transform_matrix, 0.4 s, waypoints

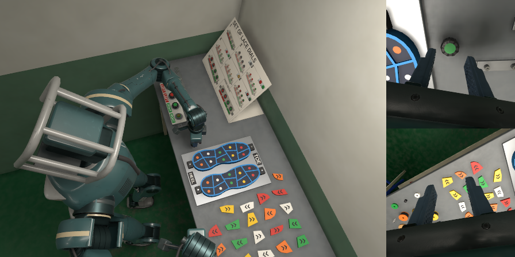R 350 -270 311, 0 0 -100, 0 100 0, 44. L 376 212 54, 0 0 -100, 0 100 0, 44. Base. Camera 317 -295 1156, 4 45 -89, 100 -4 3
right matrix: -1.000 0.001 0.001 0.350 0.001 1.000 0.002 -0.270 -0.001 0.002 -1.000 0.311; gripper: 0.044
left matrix: -1.000 0.004 -0.002 0.376 0.004 1.000 0.004 0.212 0.002 0.004 -1.000 0.054; gripper: 0.044
base: 0.000 0.000 0.000

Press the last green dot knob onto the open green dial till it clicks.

right matrix: -1.000 0.001 0.001 0.350 0.001 1.000 0.001 -0.270 -0.001 0.001 -1.000 0.311
left matrix: -1.000 0.004 0.006 0.374 0.004 1.000 0.006 0.212 -0.006 0.006 -1.000 0.016; gripper: 0.041
